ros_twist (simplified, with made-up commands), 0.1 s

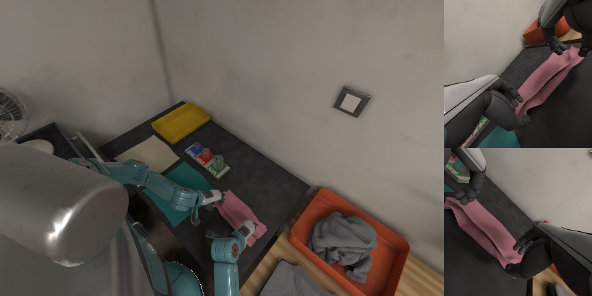R 463 -70 49, 14 2 -99, 97 18 15, 33, tips 15 23 125, 21 71 126, 4 71 125. L 432 99 49, 12 0 -99, -99 0 -12, 30, tips 15 -24 125, 21 -69 125, 4 -70 125. Base. Camera 227 -239 903, 37 53 -76, 83 -56 1

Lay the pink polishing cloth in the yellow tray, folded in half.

right_twist: {linear: {x: 0.004, y: -0.021, z: -0.048}, angular: {x: 0.00, y: 0.00, z: 0.00}}
right_gripper: {position: 0.033}
right_thumb: {thumb_x: 0.000, thumb_y: 0.000, thumb_z: 0.000}
right_index: {index_x: 0.000, index_y: 0.000, index_z: 0.000}
right_middle: {middle_x: 0.000, middle_y: 0.000, middle_z: 0.000}
left_twist: {linear: {x: 0.021, y: -0.008, z: -0.046}, angular: {x: 0.00, y: 0.00, z: 0.00}}
left_gripper: {position: 0.030}
left_thumb: {thumb_x: 0.000, thumb_y: 0.000, thumb_z: 0.000}
left_index: {index_x: 0.000, index_y: 0.000, index_z: 0.000}
left_middle: {middle_x: 0.000, middle_y: 0.000, middle_z: 0.000}
cmd_vel: {linear: {x: 0.000, y: 0.000}, angular: {z: 0.00}}
